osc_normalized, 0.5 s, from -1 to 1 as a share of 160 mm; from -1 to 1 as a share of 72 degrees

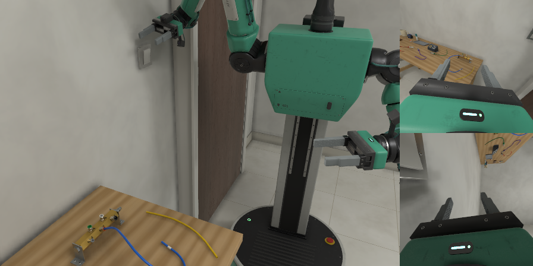R 232 -567 483, 91 -31 -27, 27 95 -16, 69. L 535 68 319, 35 -93 -9, -94 -34 -2, 78. Camera 1265 35 721, -82 -33 -47, -37 93 0

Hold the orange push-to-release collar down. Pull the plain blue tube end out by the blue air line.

[0.536, 0.201, 0.412, -0.214, -0.040, 0.050, 0.47, 0.192, -0.102, 0.230, 0.024, 0.185, -0.210, 0.15]
